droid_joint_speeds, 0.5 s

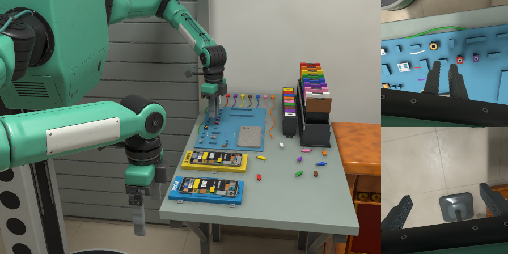R joints 63 79 -79 132 -104 82 -127, 394 -359 149, 0 0 -100, 0 100 0, 110. L joints 73 73 -101 120 71 -69 34, 429 370 63, 0 0 -100, 30 95 0, 15. Torso joints 693. Base. Camera 626 -1062 666, -18 89 -41, 98 18 -3

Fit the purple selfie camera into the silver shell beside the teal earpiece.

[0.00, 0.00, 0.00, 0.00, 0.00, 0.00, 0.00, 0.00, -0.12, 0.12, 0.02, -0.22, 0.04, 0.18, 0.20, 0.87, 0.000, 0.000, 0.000, 0.000]
